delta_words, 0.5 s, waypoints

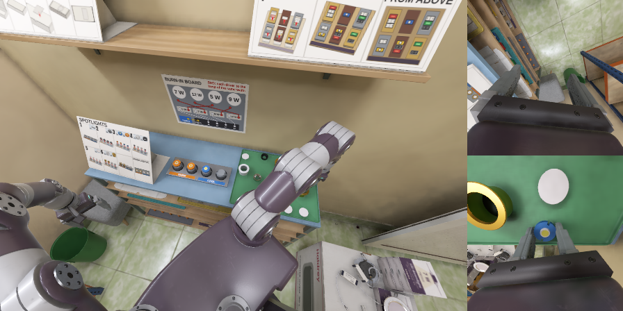R 421 794 433, -1 100 0, 3 0 100, 42. L -570 684 211, 0 100 0, -74 0 -67, 94. Base. Head -42 53. Camera 813, 0 80 60, 100 0 0

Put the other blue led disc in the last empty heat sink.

R left 20 up 40 ccw 1 close 6 L right 0 tipaway 0 B500500500 E501500
